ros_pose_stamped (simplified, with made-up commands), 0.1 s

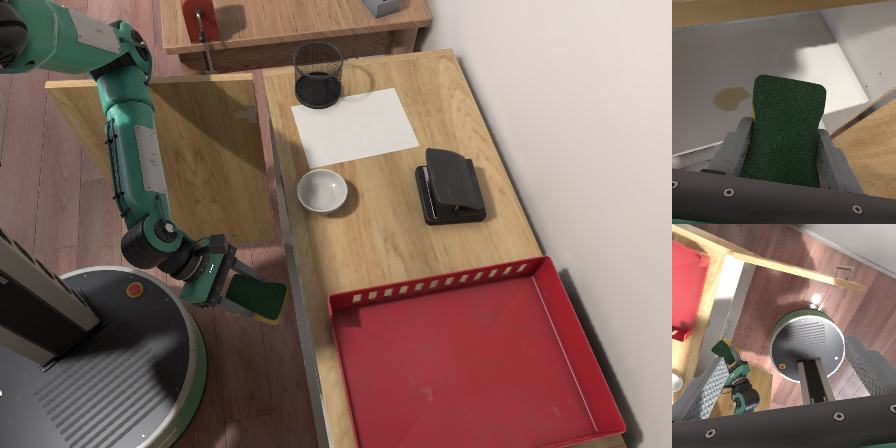R 573 80 1311, 0 0 -100, 0 -100 0, 110. L 349 358 800, 61 38 -69, 52 -85 -1, 57. Camera 653 220 1663, -31 36 -88, 70 71 4
right_pose: {position: {x: 0.5726, y: 0.0802, z: 1.3111}, orientation: {x: 1.000, y: 0.000, z: -0.001, w: 0.001}}
right_gripper: {position: 0.1100}
left_pose: {position: {x: 0.3486, y: 0.3576, z: 0.8005}, orientation: {x: -0.886, y: -0.249, z: -0.375, w: 0.109}}
left_gripper: {position: 0.0568}

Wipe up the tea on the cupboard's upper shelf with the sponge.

right_pose: {position: {x: 0.5726, y: 0.0799, z: 1.3112}, orientation: {x: 1.000, y: 0.000, z: 0.000, w: 0.000}}
left_pose: {position: {x: 0.3405, y: 0.3698, z: 0.7474}, orientation: {x: -0.890, y: -0.237, z: -0.376, w: 0.104}}
left_gripper: {position: 0.0561}
